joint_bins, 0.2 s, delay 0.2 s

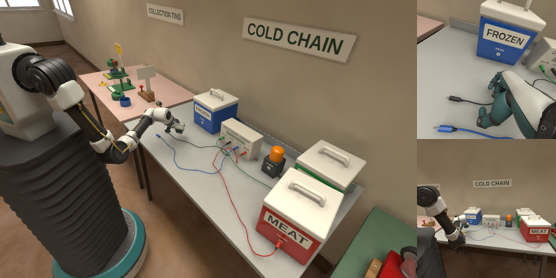R joints 3 18 96 10 -61 51, 487 -336 52, 19 34 -92, 77 -63 -7, 30, tips 16 14 110, 16 75 108, 6 44 75, -10 40 66, -21 39 60. Torso joints 447. Base. Camera -432 -852 771, 76 25 -60, 34 -94 4

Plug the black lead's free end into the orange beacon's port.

131 119 125 124 132 116 45 128 128 127 129 122 126 128 128 126 128 128 127 128 128 127 128 128 128 128
